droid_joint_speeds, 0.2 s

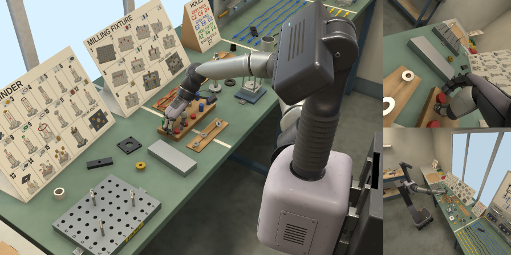R joints 119 71 36 76 -33 -55 -83, 484 -372 873, 1 0 -100, 50 86 0, 29, tips 12 18 104, 20 60 105, 5 60 105, -8 33 56. Torso joints 753. Base. Camera 54 645 1819, 26 -72 -65, -94 -34 -1

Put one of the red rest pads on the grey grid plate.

[0.00, 0.00, 0.00, 0.00, 0.00, 0.00, 0.00, 0.73, -0.001, 0.020, 0.000, 0.000, -0.025, 0.000, 0.000, -0.023, 0.000, 0.000, 0.000, 0.000, 0.000, 0.000, 0.000, 0.00]
